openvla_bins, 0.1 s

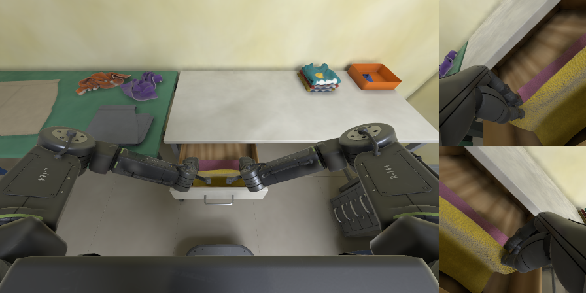R 98 105 728, 0 50 87, 0 -87 50, 2, tips 12 29 105, 18 44 106, 2 44 106, -11 38 103, -23 39 92. L -105 106 728, 0 50 86, 0 86 -50, 1, tips 12 -29 106, 18 -42 105, 3 -45 107, -11 -39 103, -23 -40 92. Base. Head 0 54. Camera 1410, 0 -58 -81

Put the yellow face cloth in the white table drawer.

128 127 132 128 128 128 0 128 128 128 128 128 128 128 128 128 128 128 128 128 128 128 128 127 133 127 128 128 0 128 128 128 128 128 128 128 128 128 128 128 128 128 128 128 128 128 128 128 128
